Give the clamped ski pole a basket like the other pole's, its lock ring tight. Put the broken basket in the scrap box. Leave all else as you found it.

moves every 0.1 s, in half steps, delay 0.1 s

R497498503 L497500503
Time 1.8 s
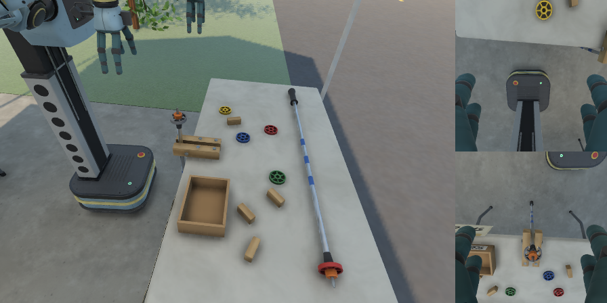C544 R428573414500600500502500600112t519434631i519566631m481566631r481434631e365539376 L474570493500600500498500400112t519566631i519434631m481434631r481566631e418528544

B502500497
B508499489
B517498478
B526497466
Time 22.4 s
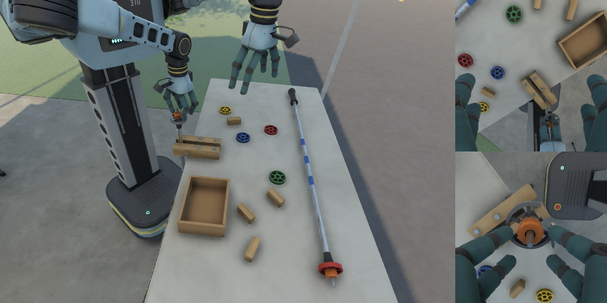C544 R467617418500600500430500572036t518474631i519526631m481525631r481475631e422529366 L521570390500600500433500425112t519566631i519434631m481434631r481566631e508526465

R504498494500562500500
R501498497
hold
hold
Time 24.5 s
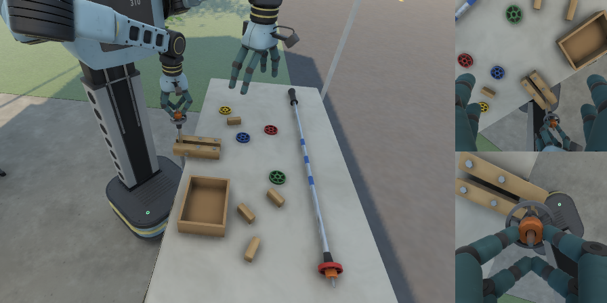C544 R462617419500600500410500456019t518482631i519518632m481505627r481495627e420531363 L521570390500600500433500425112t519566631i519434631m481434631r481566631e508526465

R485498482500346500500e480508480
R490498478500348500500e481506484
R496498478500346500500
R500498477500346500500
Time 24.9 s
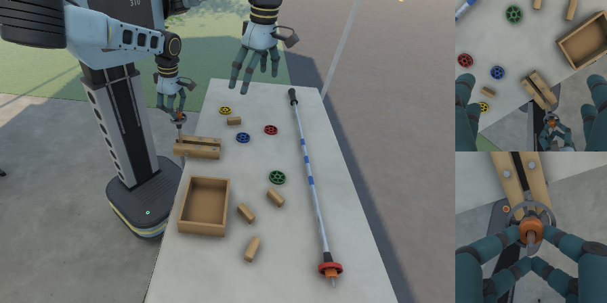C544 R460617416499600500472500404019t518482631i519518632m481505627r481495627e417533360 L521570390500600500433500425112t519566631i519434631m481434631r481566631e508526465

R505498479500346500500
R509498479502346499500
R515498484502346499500e493510492
R519498487500346500500
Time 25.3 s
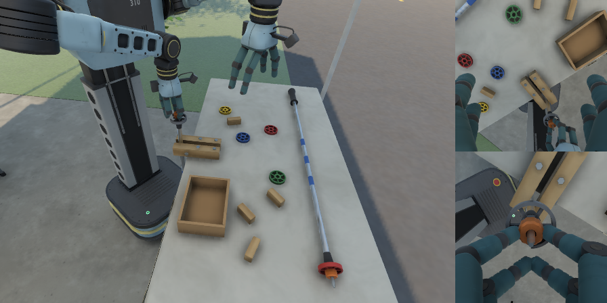C544 R461617412500600500561500421019t518482631i519518632m481505627r481495627e414536357 L521570390500600500433500425112t519566631i519434631m481434631r481566631e508526465

R520498490500346500500
R522498496500346500500
R522498501500346500500
R521498505500354500500
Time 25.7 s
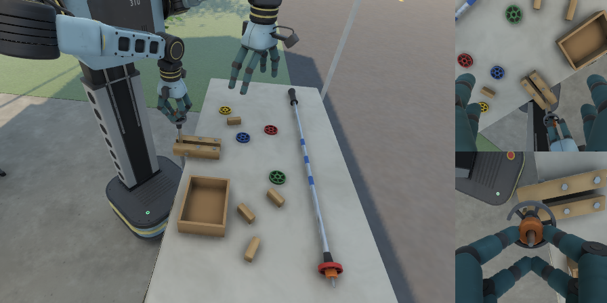C544 R464617410500600500600500493019t518482631i519518632m481505627r481495627e415538357 L521570390500600500433500425112t519566631i519434631m481434631r481566631e508526465

R515498507500392500500
Re509498507
hold
hold
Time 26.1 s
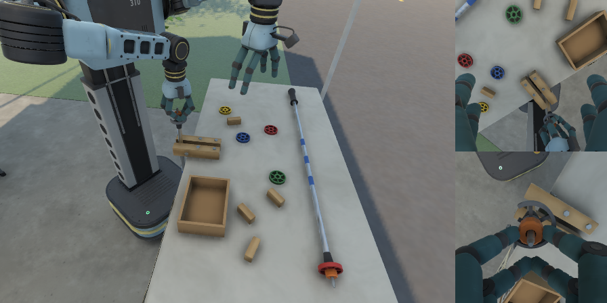C544 R466617410500600500589500545019t518482631i519518632m481505627r481495627e417539358 L521570390500600500433500425112t519566631i519434631m481434631r481566631e508526465

R499498503500498500500
hold
hold
R498498501500502500500t500522490i500466481m500478486r500522486
R498498501500508500500t500508498i500487496m500492496r500508496
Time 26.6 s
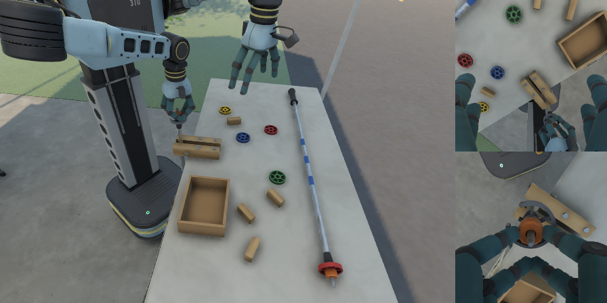C544 R467617410500600500588500548019t518482631i519518632m481505627r481495627e417538358 L521570389500600500433500425112t519566631i519434631m481434631r481566631e508526465

R496498500500522500500t500499500i500501500m500501500r500499500
R491498499500542500500t500497500i500503500m500503500r500497500
R485500499500580500500t500496500i500505500m500505500r500495500
R480500499500614500500t500492500i500507499m500514502r500486502
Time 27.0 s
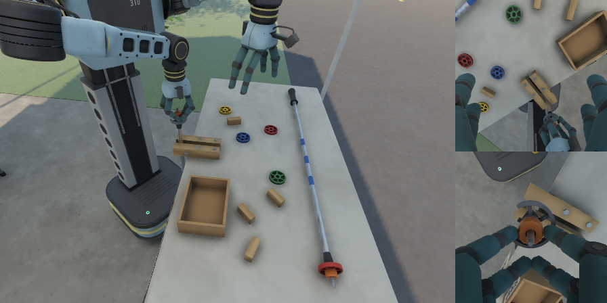C544 R466617410500600500595500530026t518479631i519521632m481508628r481492628e416538357 L521570390500600500433500425112t519566631i519434631m481434631r481566631e508526465

R477500500500640500500t500492500i500506499m500515503r500485503
R476500505500652500500t500498500i500503499m500513503r500487503
R476500509500656500500m500508502r500492502e496486501
R478500515500658500500r500495501
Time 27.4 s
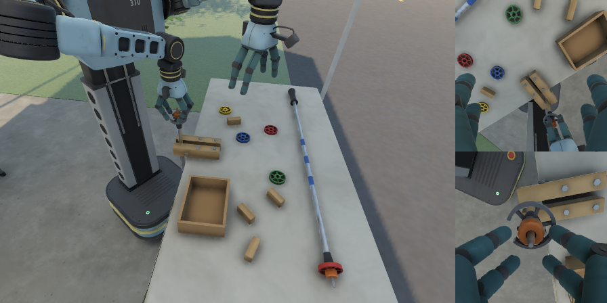C544 R463617410500600500593500464037t518473631i519526631m481522630r481478630e415537357 L521570390500600500433500425112t519566631i519434631m481434631r481566631e508526465

R480500520500658500500m500503500
R485498523500658500500m500502500
R490498525500658500500
R495498526500658500500e517488517
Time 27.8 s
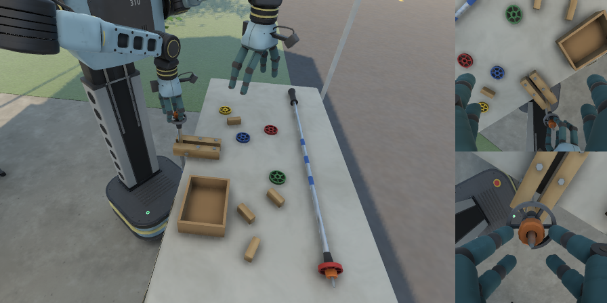C544 R460617414500600500523500403035t518475631i519526631m481525631r481475631e415535358 L521570390500600500433500425112t519566631i519434631m481434631r481566631e508526465

R501500525500658500500e517484517
R505500526500660500500
R510500522500660500500
R514500520500658500500
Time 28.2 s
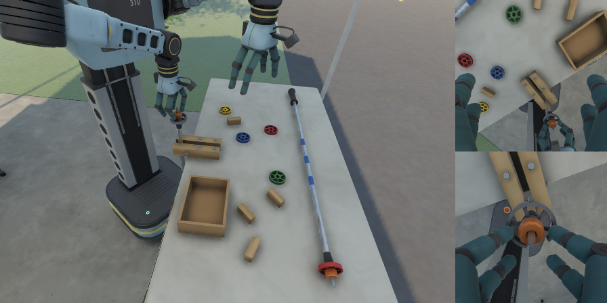C544 R460617417500600500450500413035t518475631i519526631m481525631r481475631e418533360 L521570390500600500433500425112t519566631i519434631m481434631r481566631e508526465

R516500515500658500500
R521500511500658500500e515486518
R522500507500658500500
R523500500499658498500
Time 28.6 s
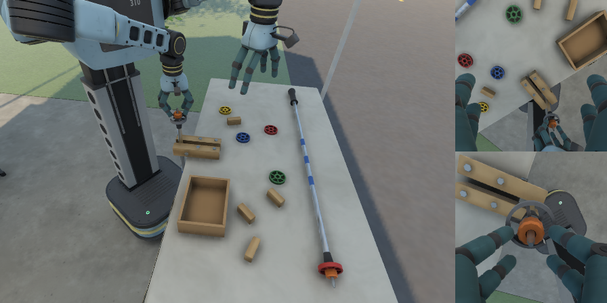C544 R463617419500600500402500481035t518475631i519526631m481525631r481475631e421531363 L521570390500600500433500425112t519566631i519434631m481434631r481566631e508526465

R522498496499658498500
R522498490499658498500
R518498485500658500500
R515500484500650500500e498480507
